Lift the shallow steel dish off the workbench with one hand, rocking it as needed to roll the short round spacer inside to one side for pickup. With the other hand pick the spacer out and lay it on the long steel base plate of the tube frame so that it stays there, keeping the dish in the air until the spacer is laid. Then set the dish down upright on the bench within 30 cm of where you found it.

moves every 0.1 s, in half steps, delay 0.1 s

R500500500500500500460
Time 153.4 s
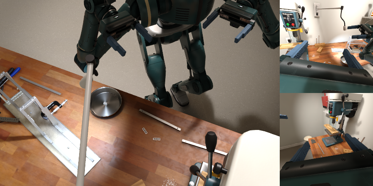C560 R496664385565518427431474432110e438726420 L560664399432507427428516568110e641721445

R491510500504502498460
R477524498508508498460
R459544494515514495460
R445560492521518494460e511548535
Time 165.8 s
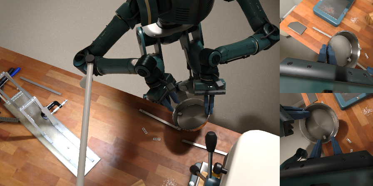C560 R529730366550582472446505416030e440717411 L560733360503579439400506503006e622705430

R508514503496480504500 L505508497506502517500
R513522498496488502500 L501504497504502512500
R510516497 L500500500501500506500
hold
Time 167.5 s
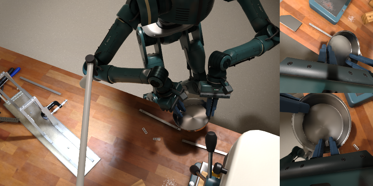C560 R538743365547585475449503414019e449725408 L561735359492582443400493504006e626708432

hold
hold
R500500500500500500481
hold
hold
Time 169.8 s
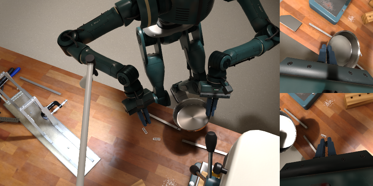C560 R500740352529582450413500450009e426703424 L561735359492582443400493504006e626708432

R411520469497536499500
R411520471498538501500
R411518473500538500500
R412518477502538499500
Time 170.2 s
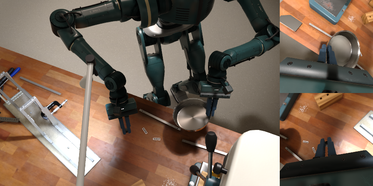C560 R480745345514581444403501476009e423680429 L561735359492582443400493504006e626708432

R412516477500538500500
R414514476501538502500
R417514477503538501500
R418514479504538500500
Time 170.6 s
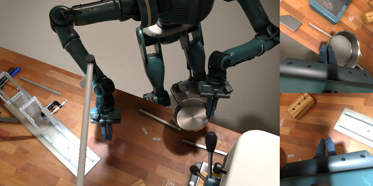C560 R461748339498582443400501504009e423677430 L561735359492582443400493504006e626708432

R419512480504538500500
R419512480504536498500
R419512480503536501500
R421512481503538501500
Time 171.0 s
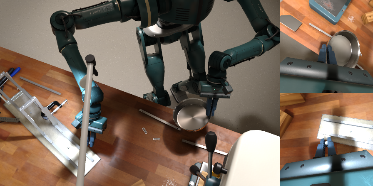C560 R444751334484584448405501531009e423682429 L561735359492582443400493504006e626708432

R427510483504536500500
R440508488504528498500
R457508490502520499500
R478504496501510502500
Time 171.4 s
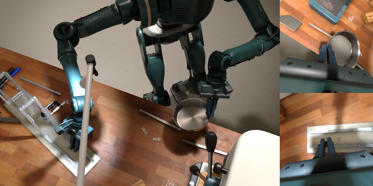C560 R429753331472585455415501553009e424695427 L561735359492582443400493504006e626708432

hold
hold
hold
R499512498
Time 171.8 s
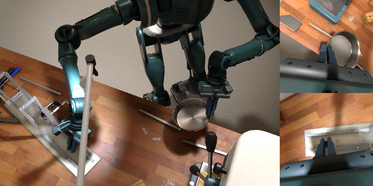C560 R427754330470585456417500556009e424698426 L561735359492582443400493504006e626708432

R498524496
R498528496
R498526496
R499522498
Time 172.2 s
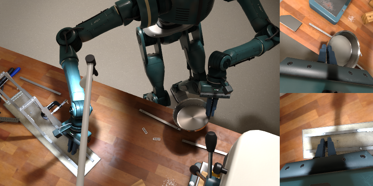C560 R427758329471585456417500555009e425701426 L561735359492582443400493504006e626708432

R499518498
R500516500
R500512500
R500506500
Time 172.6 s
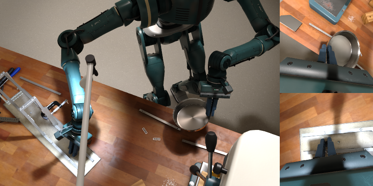C560 R427762329471585456417500555009e426704426 L561735359492582443400493504006e626708432

hold
hold
R500500500500500500515
hold
hold
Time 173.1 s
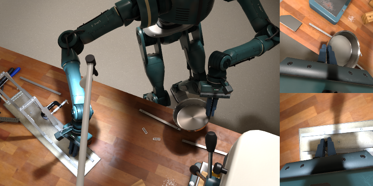C560 R427763329471585456417500555009e426704425 L561735359492582443400493504006e626708432

hold
hold
hold
R505478506500500500504 L498502501502500504500
R513454513500498500500 L496504502503500505500
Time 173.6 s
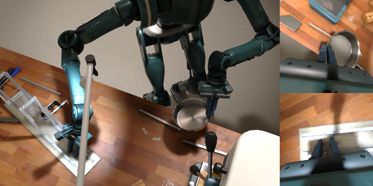C560 R427763329471585456417500555024e426705425 L561735359492582443400493504006e626708432

R535438521498492501500 L496504500501500506500
R561440523496486502500 L496506500502500508500
R585456522496478502500 L494510501503500510500
R601474523497474499500 L491512500504500512500
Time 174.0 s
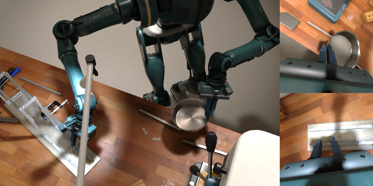C560 R435752333473584453414500551028e423691428 L560736359489582444401489504006e626709432

R607482522497472499500 L491514500506500513500
R610480523496472500500 L489514501506500513500
R609480526496476497500 L489514501504500513500
R606480529496480493500 L489514501504500513500
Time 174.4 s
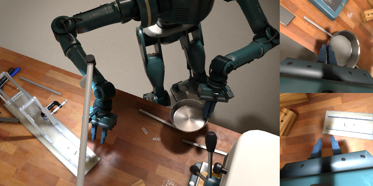C560 R457746339483583446405501532028e423689428 L558740359482583448402481503006e625712433

R604476533497484490500 L493512499504500513500
R604474537497488490500 L491512500504500513500
R603472540497492486500 L494510501504500512500
R599470542498496483500 L494508501502500508500
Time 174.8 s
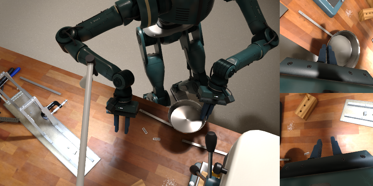C560 R477742345493582443402506521028e425702425 L556742359475583450404473503006e625715434

R597468545500500482500 L496506500503500505500
R598466547501502479500 L496504500503500505500
R596468548502504477500
R590472546501504479500
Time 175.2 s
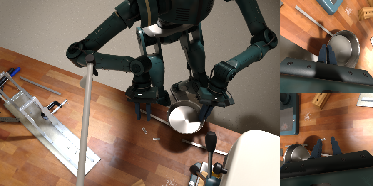C560 R502734356506581442404521519028e434715417 L555745359471583452405468502006e625717435

R572494533499504485500
R548512516500502491500
R523514506
hold
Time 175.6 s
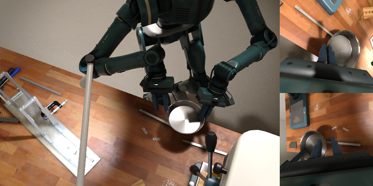C560 R517732363514580442408532522028e445724410 L555745359470583452406467502006e625717435

hold
hold
hold
R509516500
R520534499
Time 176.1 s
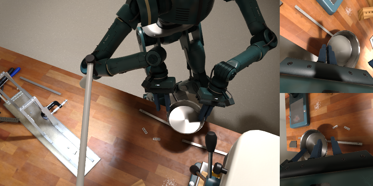C560 R518732364514580442408532522028e446724410 L555745359470583452406467502006e625717435

R524544499
R521544498
R517538498
R511530499
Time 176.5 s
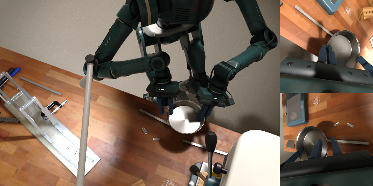C560 R522740363514580442408532522028e448729411 L555745359470583452406467502006e625717435

R506518499
hold
R500500500
hold
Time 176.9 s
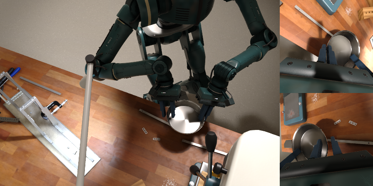C560 R524745363515580442408532522028e449731411 L555745359470583452406467502006e625717435

R498500501500500500472
hold
hold
hold
hold
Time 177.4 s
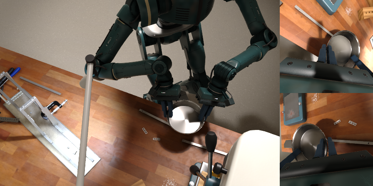C560 R524745363515580442408532522011e449730412 L555745359470583452406467502006e625717435

hold
R500500500
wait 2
L500500500500500500520
hold
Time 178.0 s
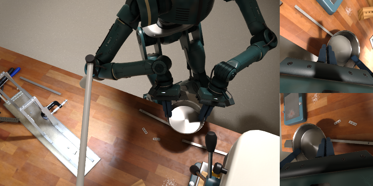C560 R524745363515580442408533521003e449730412 L555745359470583453406467502006e625717435

hold
hold
hold
hold
hold
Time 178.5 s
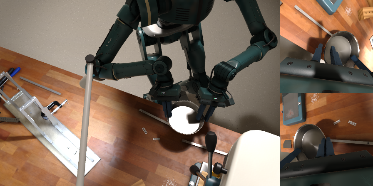C560 R524745363514580442408532522003e449731411 L555745359470583453406467502026e625717435

hold
L507480501500500500504
R498498501 L514458502
R481498498 L521434507
R458500496 L529420512
